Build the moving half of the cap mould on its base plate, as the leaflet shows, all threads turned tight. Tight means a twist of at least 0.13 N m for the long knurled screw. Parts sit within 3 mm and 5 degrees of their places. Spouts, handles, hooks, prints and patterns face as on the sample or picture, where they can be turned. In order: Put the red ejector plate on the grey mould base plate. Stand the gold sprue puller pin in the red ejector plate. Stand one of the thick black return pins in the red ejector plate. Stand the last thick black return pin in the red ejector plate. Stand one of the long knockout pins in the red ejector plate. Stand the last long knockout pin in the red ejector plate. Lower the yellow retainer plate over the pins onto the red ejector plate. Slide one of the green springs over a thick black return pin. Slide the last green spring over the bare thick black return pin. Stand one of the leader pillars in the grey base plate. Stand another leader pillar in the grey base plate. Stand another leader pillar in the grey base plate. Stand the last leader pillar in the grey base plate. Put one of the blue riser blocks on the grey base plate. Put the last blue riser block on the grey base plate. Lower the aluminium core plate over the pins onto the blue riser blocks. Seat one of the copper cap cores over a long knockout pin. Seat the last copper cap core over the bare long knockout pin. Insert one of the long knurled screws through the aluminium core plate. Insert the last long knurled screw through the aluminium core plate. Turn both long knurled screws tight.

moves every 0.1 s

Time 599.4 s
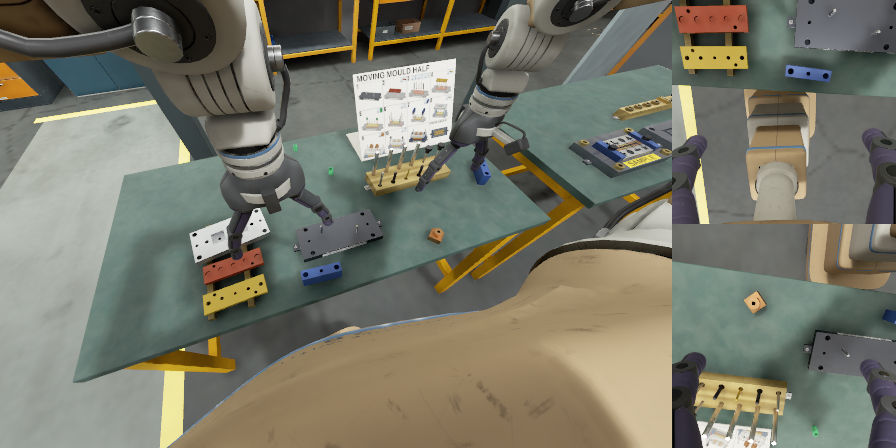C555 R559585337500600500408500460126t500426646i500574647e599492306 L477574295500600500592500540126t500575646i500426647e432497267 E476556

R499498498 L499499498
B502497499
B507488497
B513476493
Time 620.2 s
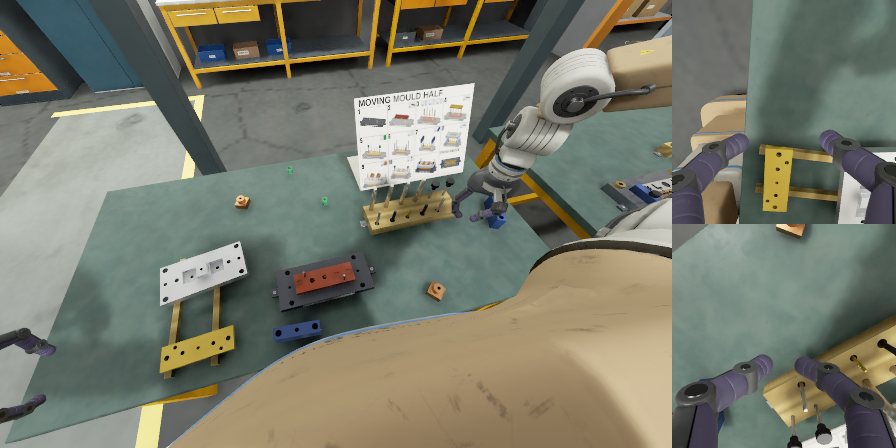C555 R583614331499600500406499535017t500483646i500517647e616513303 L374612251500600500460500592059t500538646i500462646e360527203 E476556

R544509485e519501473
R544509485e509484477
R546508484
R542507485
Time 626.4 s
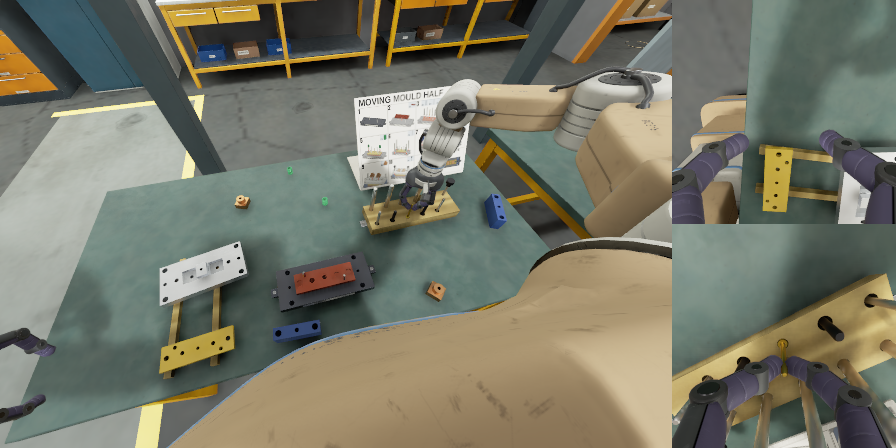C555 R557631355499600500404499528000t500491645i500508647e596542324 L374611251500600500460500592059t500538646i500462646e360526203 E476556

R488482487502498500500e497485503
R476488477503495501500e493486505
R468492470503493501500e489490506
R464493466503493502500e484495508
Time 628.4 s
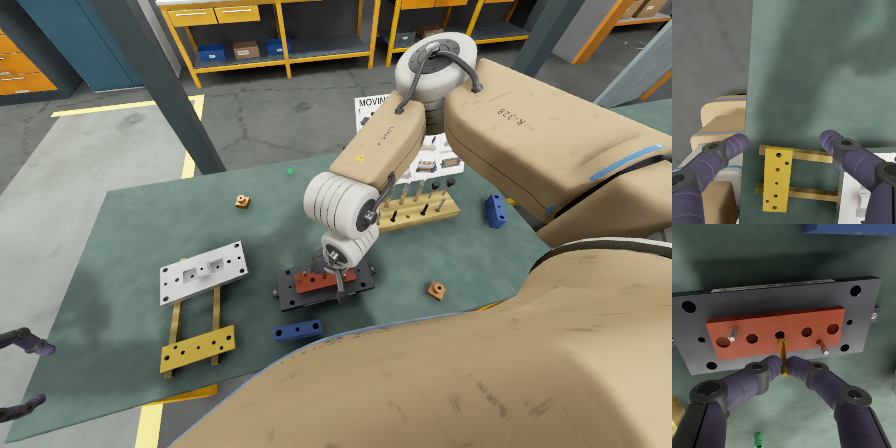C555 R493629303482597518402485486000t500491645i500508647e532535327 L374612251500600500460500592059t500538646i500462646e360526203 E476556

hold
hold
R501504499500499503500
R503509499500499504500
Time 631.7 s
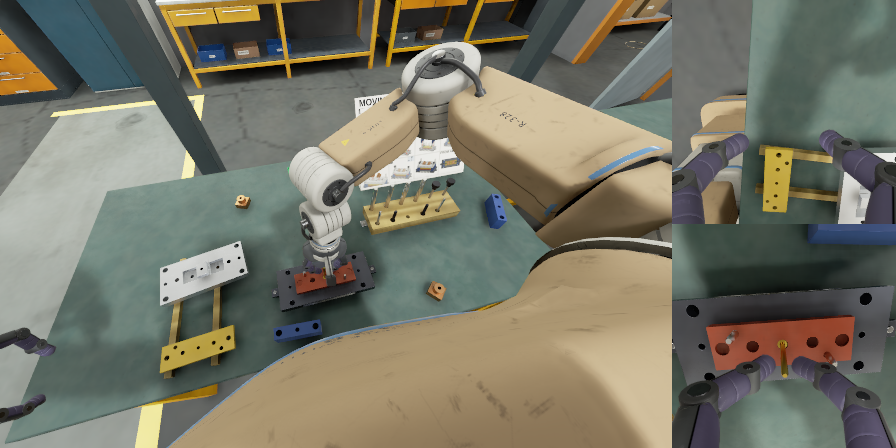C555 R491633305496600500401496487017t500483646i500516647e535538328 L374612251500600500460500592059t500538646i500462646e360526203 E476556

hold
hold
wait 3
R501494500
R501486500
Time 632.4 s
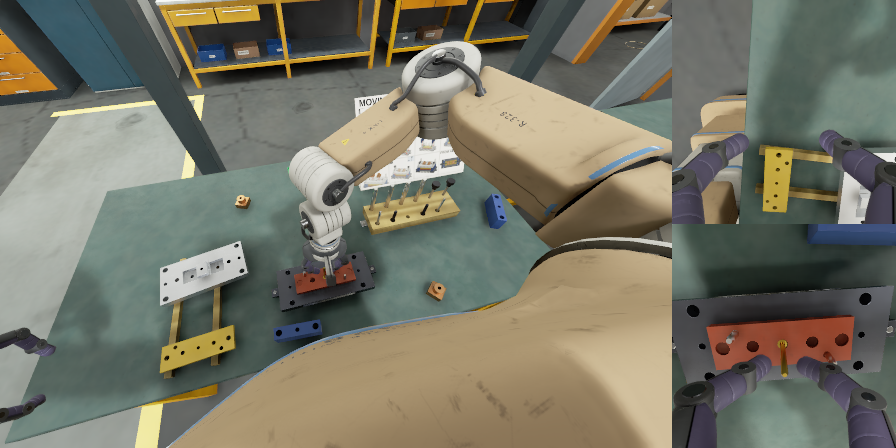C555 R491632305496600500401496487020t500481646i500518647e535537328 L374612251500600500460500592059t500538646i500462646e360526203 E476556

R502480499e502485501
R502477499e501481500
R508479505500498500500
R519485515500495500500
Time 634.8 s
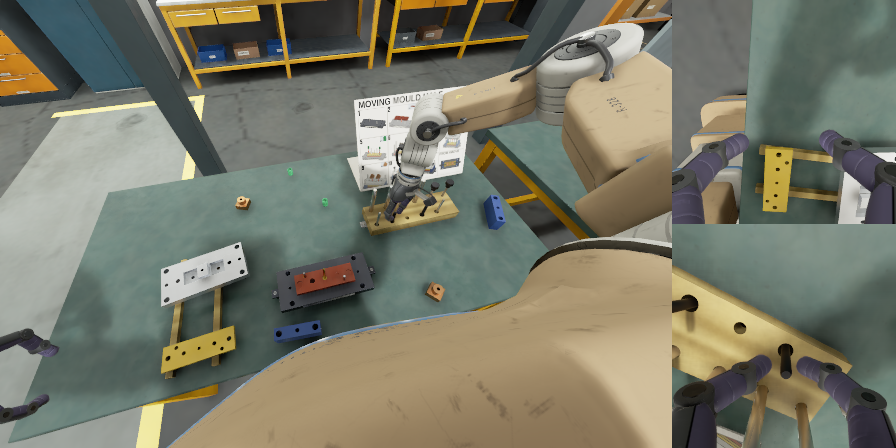C555 R545638352500600500423500436020t500481646i500518647e582534330 L374613251500600500460500592059t500538646i500462646e360527203 E476556

hold
hold
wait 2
Rt500504500i500495500
R501499499500499500500
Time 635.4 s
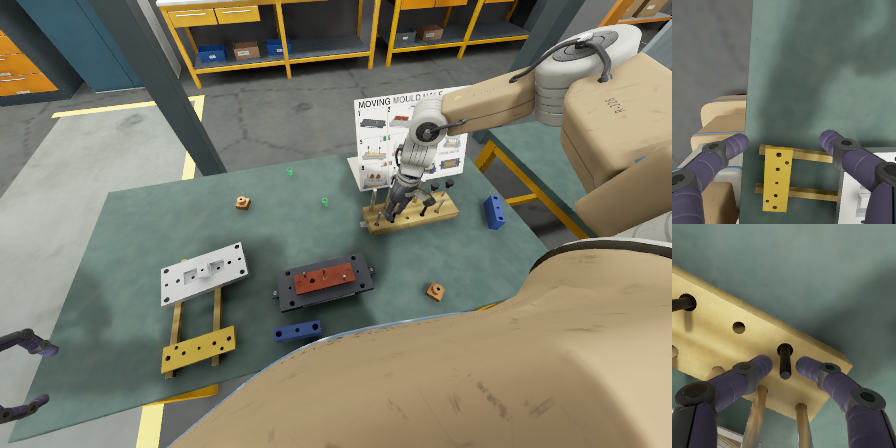C555 R544638352500600500423500436017t500483646i500517647e582534330 L374613251500600500460500592059t500538646i500462646e360527203 E476556

Rt500504500i500495500
R500498499t500504500i500494500
Rt500504500
Rt500502499i500496498
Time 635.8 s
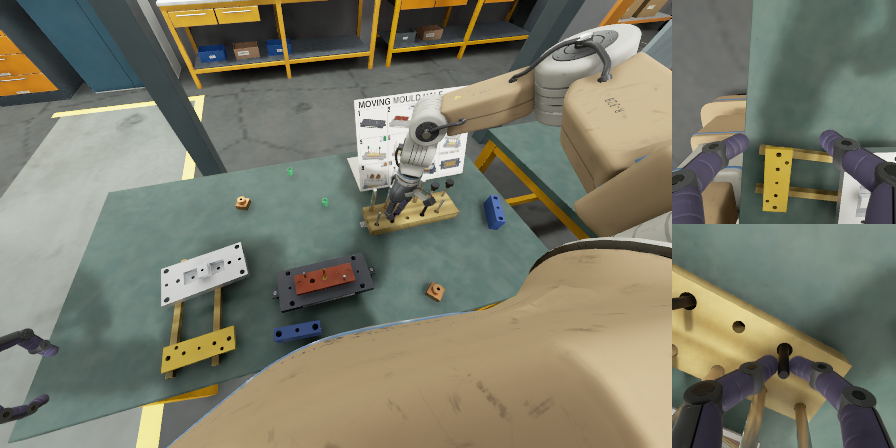C555 R544638352500600500423500436007t500488646i500512647e582534330 L374613251500600500460500592059t500538646i500462646e360527203 E476556

R501499499t500505498i500491496
Rt500506497i500490495
Rt500506498i500491497
Ri500492497
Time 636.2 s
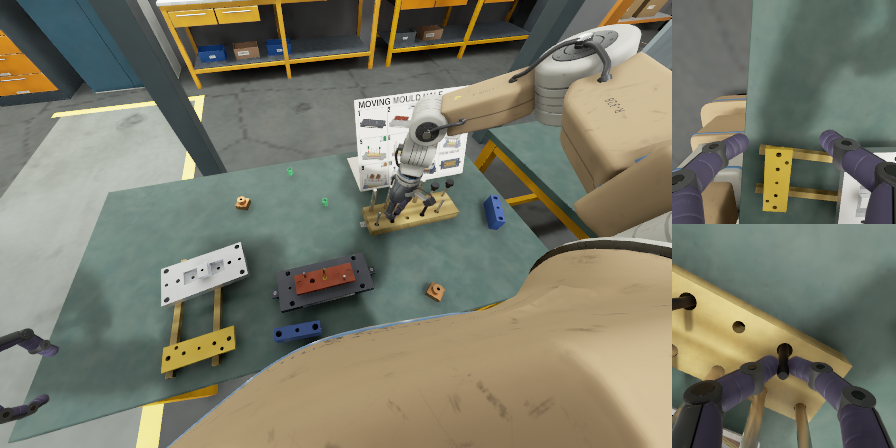C555 R544638352500600500423500436005t500488645i500510646e582534330 L374613251500600500460500592059t500538646i500462646e360527203 E476556

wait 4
R500498499
hold
hold
hold
R501490499t500509496i500487494
R501481499t500511495i500483492
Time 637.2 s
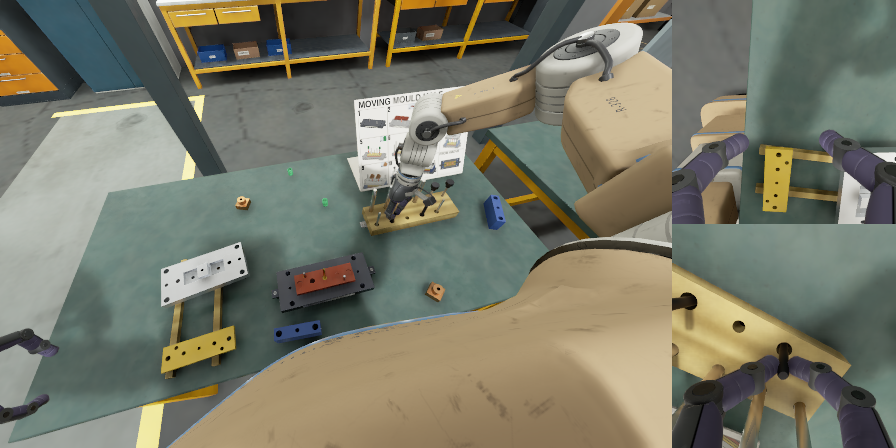C555 R544637352500600500423500436005t500489645i500510646e582533330 L374613251500600500460500592059t500538646i500462646e360527203 E476556

R499477498
R497477495t500511495i500482492
R486482485500500502500i500483492
R474488475501500503500
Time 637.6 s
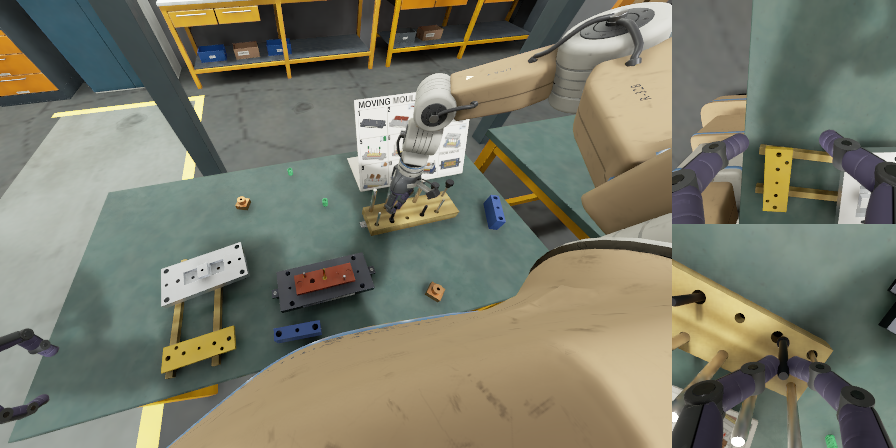C555 R541628349499600500423499436004t500489645i500509646e584529329 L374613251500600500460500592059t500538646i500462646e360527203 E476556

R466492469501500504500
R459494467501500505500e478497505
R458495468501500505500e473498506
R458494468501500505500
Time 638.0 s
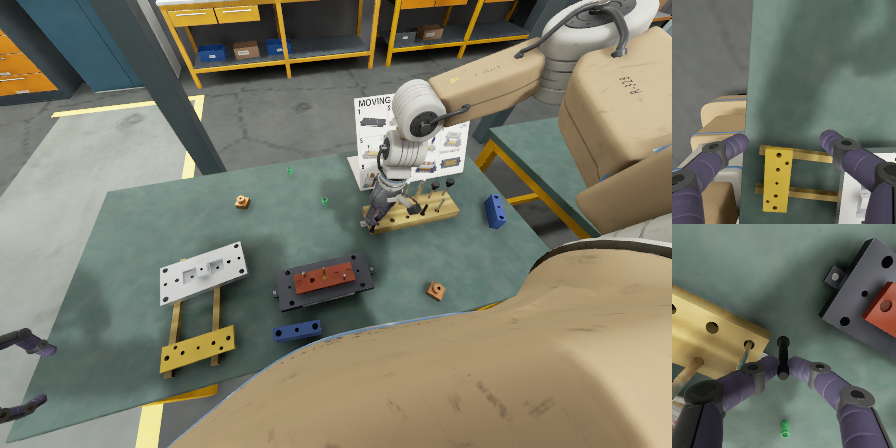C555 R524625336493600503423496436004t500489645i500509646e576527332 L374612251500600500460500592059t500538646i500462646e360527203 E476556

R457493468501500505500
R458495468501500505500
R458494468501500505500
R458494468501500506500e459500498
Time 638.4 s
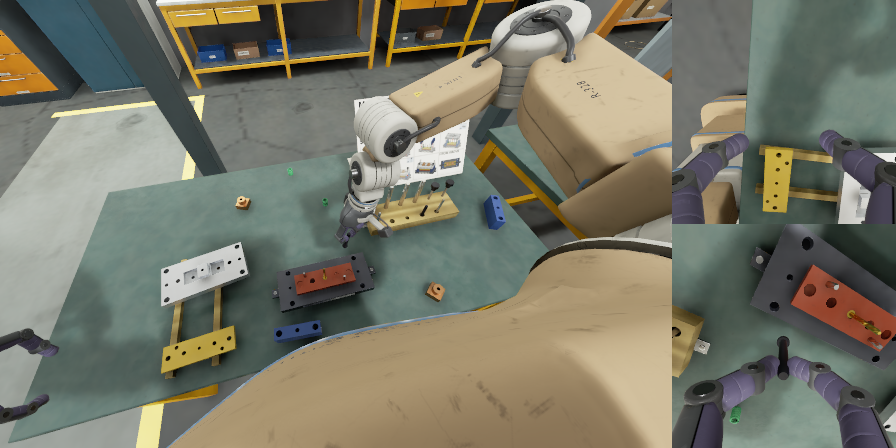C555 R505623322486599505424492436004t500489645i500509646e560529333 L374613251500600500460500592059t500538646i500462646e360527203 E476556

R459494467501500506500
R460494466501500505500
R464497467501500505500
R468500468501500505500
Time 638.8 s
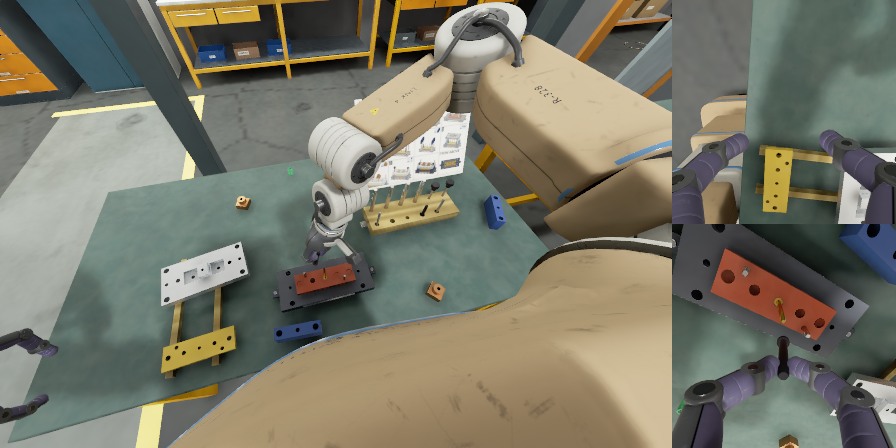C555 R486621308478597507424488436004t500489645i500509646e541530330 L374613251500600500460500592059t500538646i500462646e360527203 E476556

R476508474
R485514482500500502500
R494515490
R499513496
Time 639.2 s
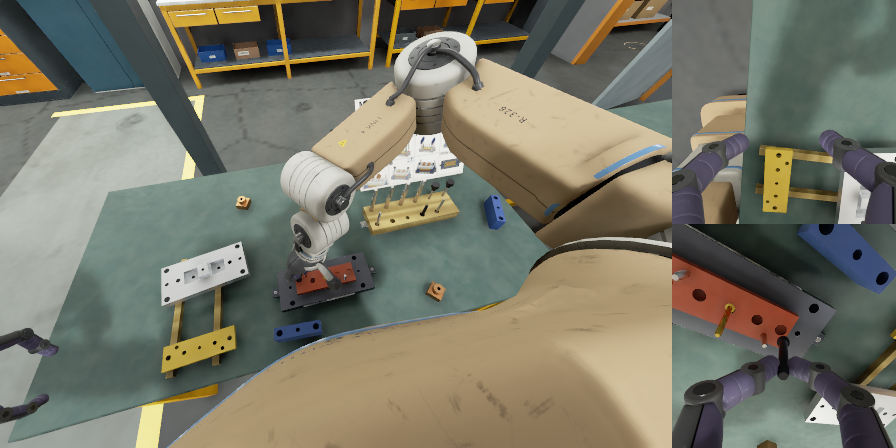C555 R478627300476597507425486436004t500489645i500509646e531536327 L374613251500600500460500592059t500538646i500462646e361527204 E476556

R501507499
hold
hold
R502498500
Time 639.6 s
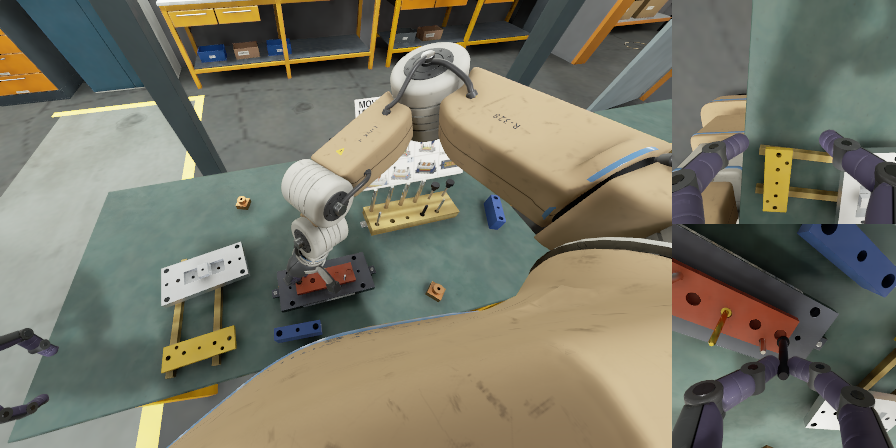C555 R478629300475597507425486436004t500489645i500509646e531537327 L374613251500600500460500592059t500538646i500462646e360527203 E476556

R502499500
R502504499501499502500
R502508499502499503500
R502506499501500502500
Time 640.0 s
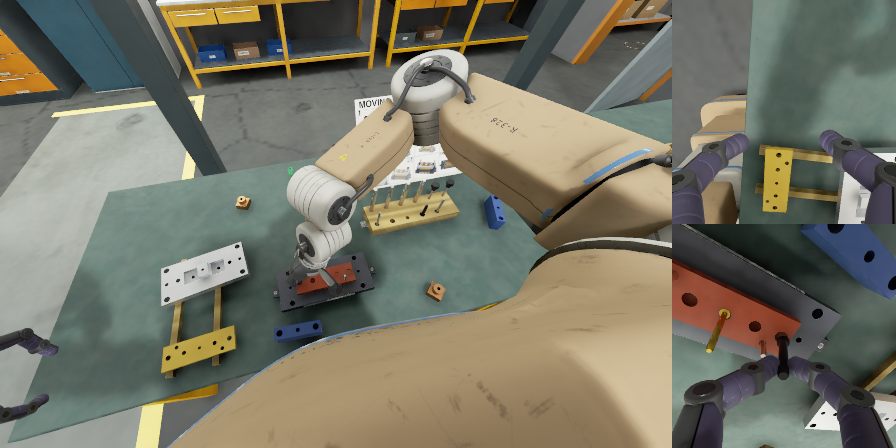C555 R478632300473596509426485435004t500489645i500509646e532539327 L374613251500600500460500592059t500538646i500462646e360527203 E476556

R502503499
R503501499e500499500
hold
R503499499
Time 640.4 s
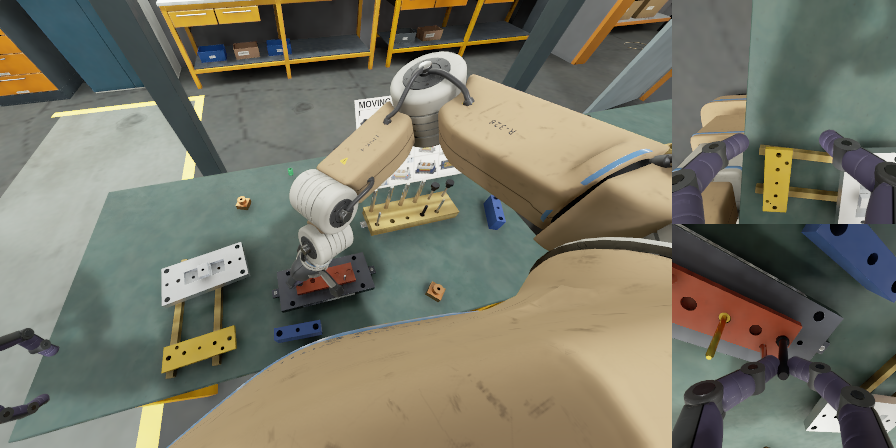C555 R478633300473596508426485435004t500489645i500509646e532540327 L374613251500600500460500592059t500538646i500462646e360527204 E476556

R503500499500500499500
R498500501498500493500
R493499502497500487500
R490499502496500484500
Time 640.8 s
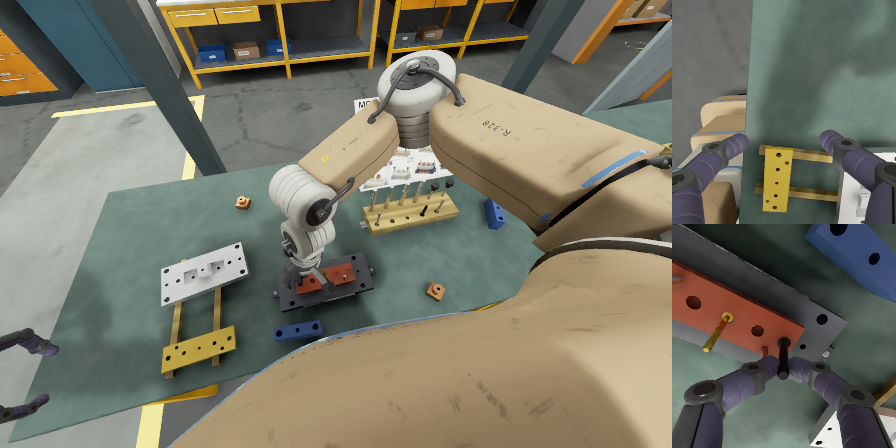C555 R477633300486599505424492435004t500489645i500509646e527539325 L374613251500600500460500592059t500538646i500462646e360527203 E476556

R490499502496500485500
R495498501497500491500
R500498500
hold
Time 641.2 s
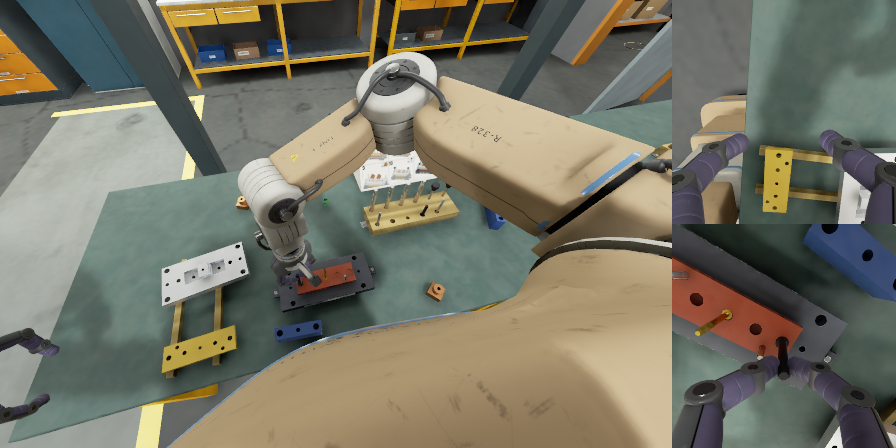C555 R475633301497600501424499435004t500489645i500509646e520538320 L375613251500600500460500592059t500538646i500462646e361527204 E476556

hold
hold
hold
Rt500506498i500492497
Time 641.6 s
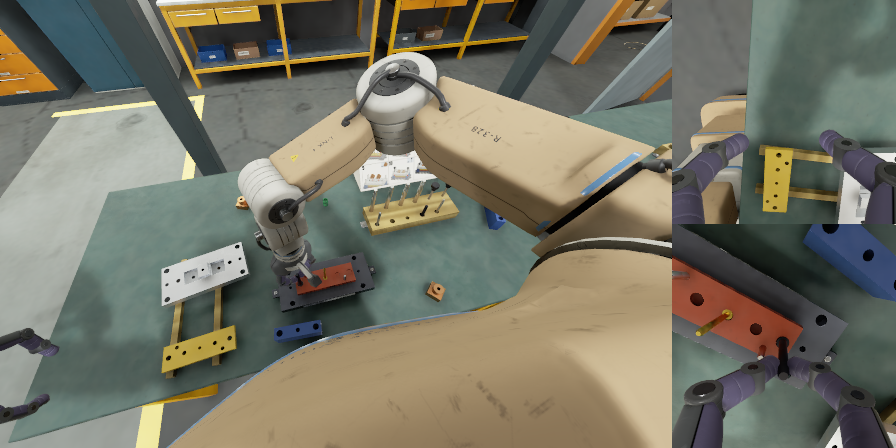C555 R475633301497600501424499435004t500489645i500509646e519538320 L374613251500600500460500592059t500538646i500462646e360527204 E476556

Rt500499500i500499500
Rt500498500i500502500
Rt500496500i500504500
Rt500494500i500507500
Rt500494500i500507500
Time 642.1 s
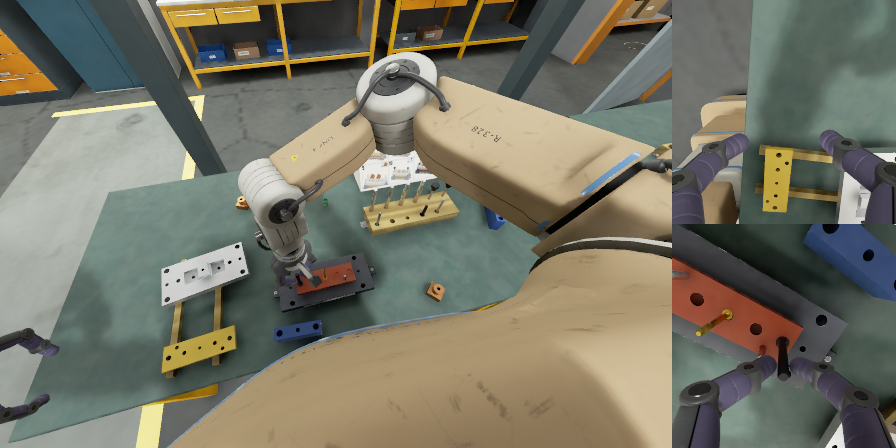C555 R475633301497600501424498435012t500484645i500513646e519538320 L374613251500600500460500592059t500538646i500462646e360527204 E476556

Rt500497500i500505500
hold
hold
hold
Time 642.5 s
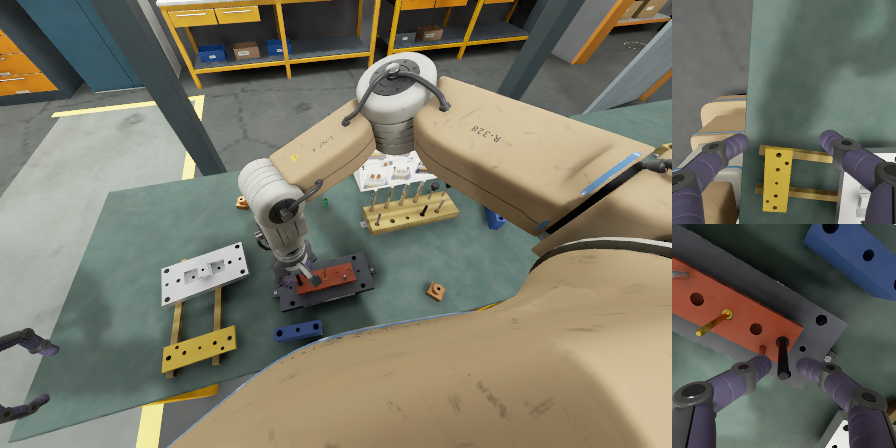C555 R475633301497600501424499435020t500481645i500518646e519538320 L374613251500600500460500592059t500538646i500462646e360527204 E476556

hold
hold
R502494499
R502486499
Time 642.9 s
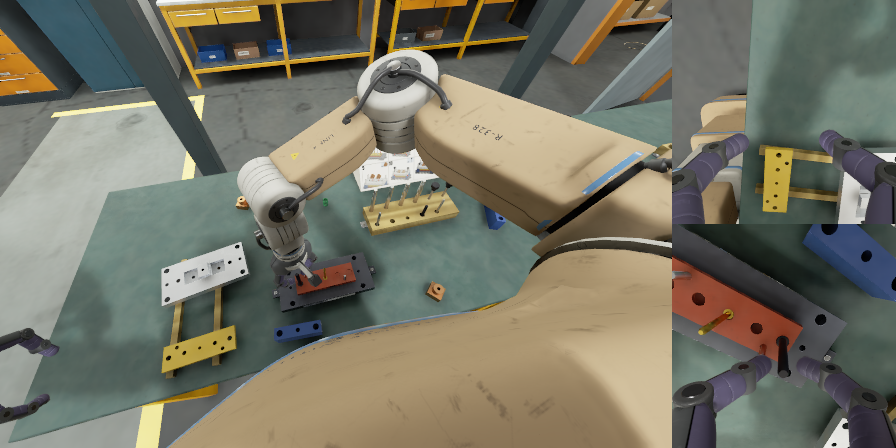C555 R475632301497600501424499435020t500481645i500518646e520537320 L374613251500600500460500592059t500538646i500462646e360527204 E476556

R502479500500500499500
R502476500
R510480504
R523488513
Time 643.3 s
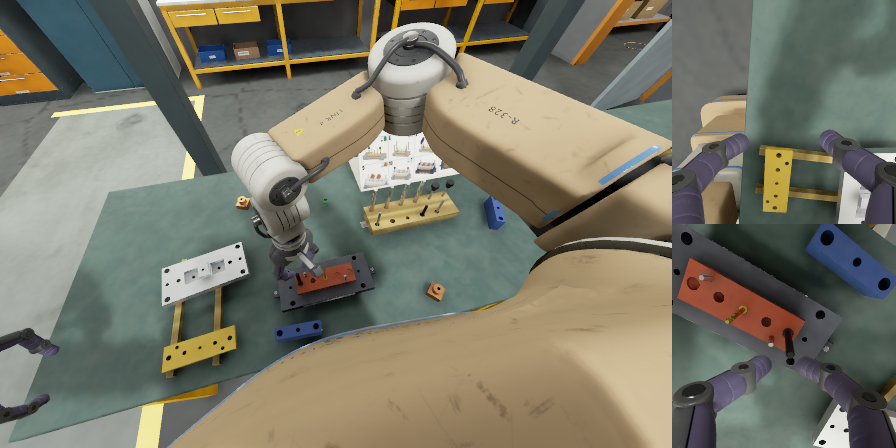C555 R478623303498600501424499435020t500481645i500518646e522531322 L375613251500600500460500592059t500538646i500462646e361527204 E476556

R535495521e532491519
R543498525
R546500527
R546501527
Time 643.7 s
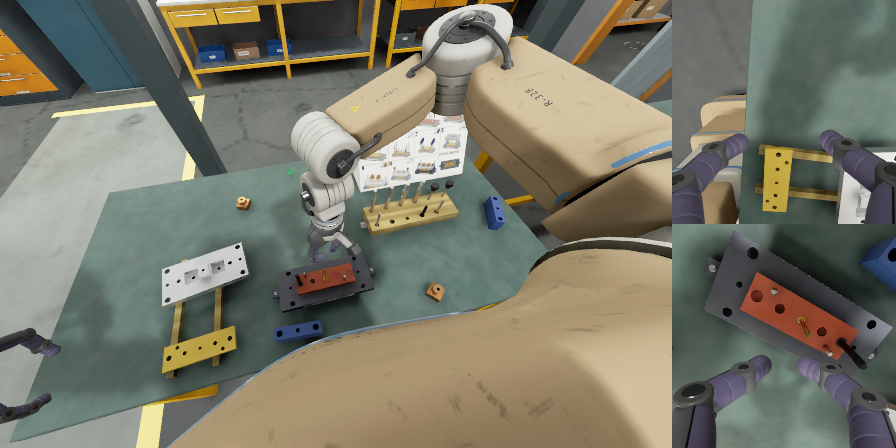C555 R496623314497600501424499435020t500481645i500518646e539529330 L374614251500600500460500592059t500538646i500462646e360527204 E476556

R546501527
R546501527500500499500
R546502527
R546502527500501499500e546497501
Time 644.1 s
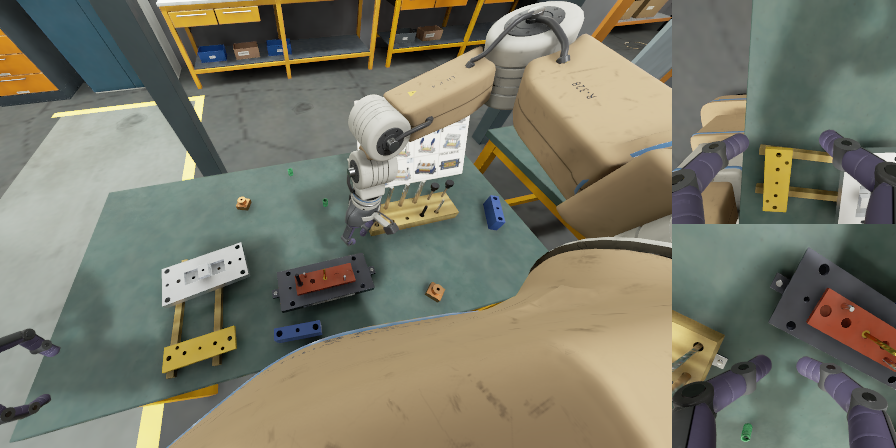C555 R516625326498600501423499436020t500481645i500518646e560529333 L374614251500600500460500592059t500538646i500462646e360527203 E476556

R547502527e543498497
R545502527e543498495
R545502527
R546503527500500499500
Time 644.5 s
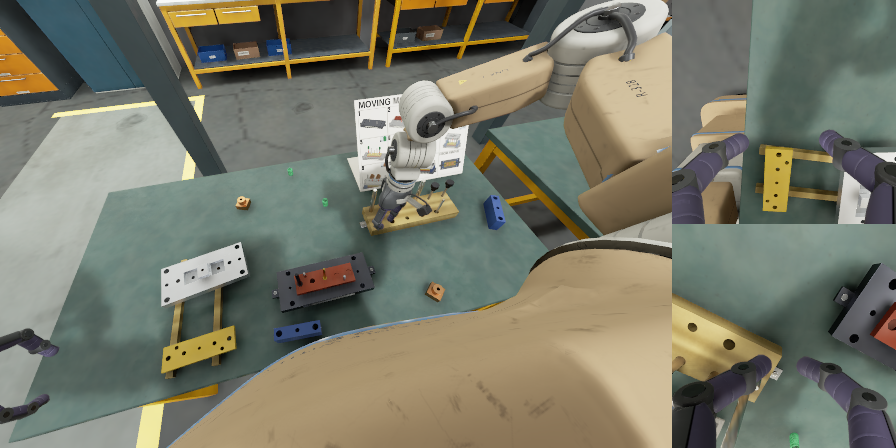C555 R536626338498600501423499436020t500481645i500518646e580528331 L374613251500600500460500592059t500538646i500462646e360527203 E476556

R546503527
R545503527
R545503526500500499500
R543503525
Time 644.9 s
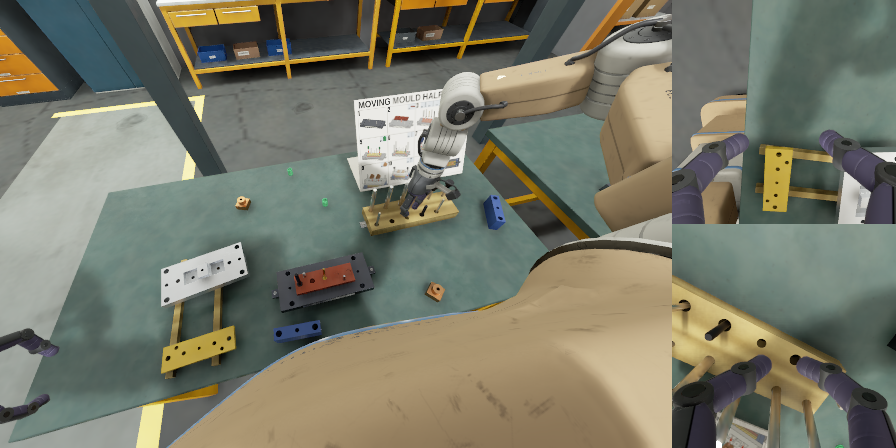C555 R555627349499600500423499436020t500481645i500518646e594530325 L374613251500600500460500592059t500538646i500462646e360527203 E476556

R539504523
R534505520
R526506515
R516508508
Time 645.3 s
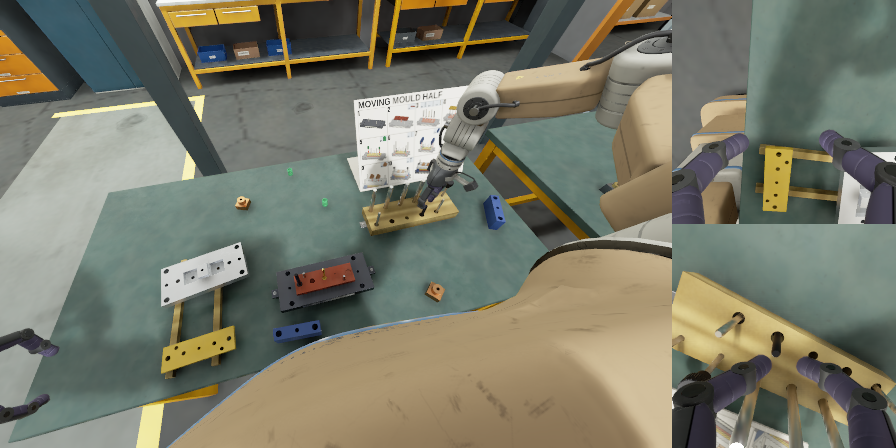C555 R568631357499600500423499436020t500481645i500518646e599531323 L374613251500600500460500592059t500538646i500462646e360527203 E476556

R508511503
R503513501
R500513499
R500512499
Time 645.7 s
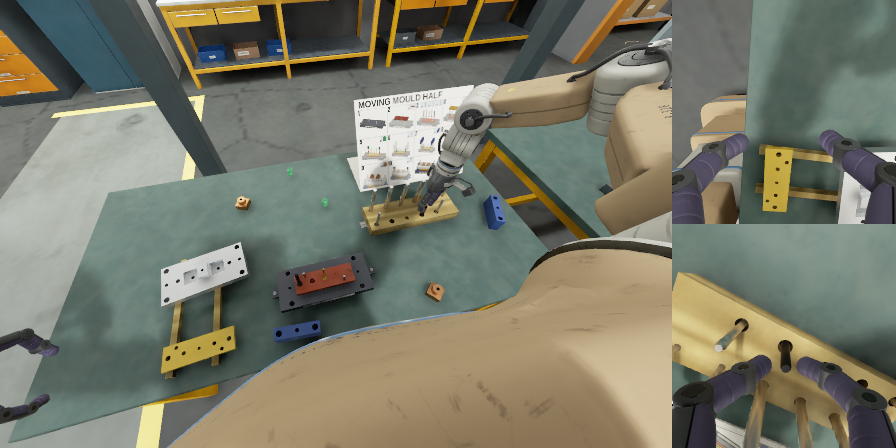C555 R570637358500600500423500436020t500481645i500518646e598534323 L374613251500600500460500592059t500538646i500462646e360527203 E476556

R500508499
hold
hold
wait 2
Rt500504500i500495500
